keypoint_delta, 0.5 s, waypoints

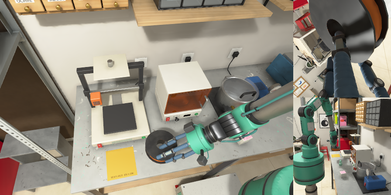R 98 691 218, -73 67 -15, 55 70 46, 52. Camera 910, 3 80 59, 100 -4 0

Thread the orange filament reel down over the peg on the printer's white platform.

R464382544520525517478471482
